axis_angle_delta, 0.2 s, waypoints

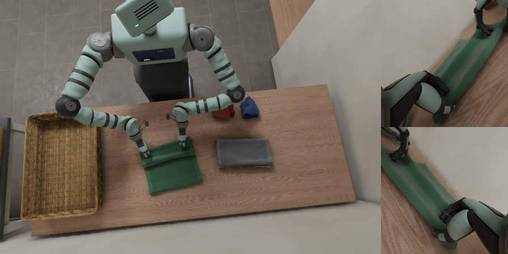R 539 -118 17, 25 8 -96, 92 28 26, 23, tips 13 21 104, 18 57 105, 3 57 105. L 504 82 17, 26 0 -97, -97 2 -26, 23, tips 13 -22 105, 18 -57 105, 3 -58 105. Base. Camera 659 128 1186, -20 1 -98, 10 99 -1

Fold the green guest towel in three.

right position: 0.2 0.0 0.0; rotation: 0.29 -0.96 -0.05 3.8; gripper: 1.6; thumb: 0.0 0.3 0.0; index: 0.0 -0.4 0.0; middle: 0.0 -0.5 0.0
left position: 0.1 0.0 -0.1; rotation: -0.11 -0.99 0.00 4.5; gripper: 0.6; thumb: 0.1 -1.4 -0.4; index: -0.1 0.9 -0.2; middle: 0.0 0.5 -0.2
base: 0.0 0.0 0.0
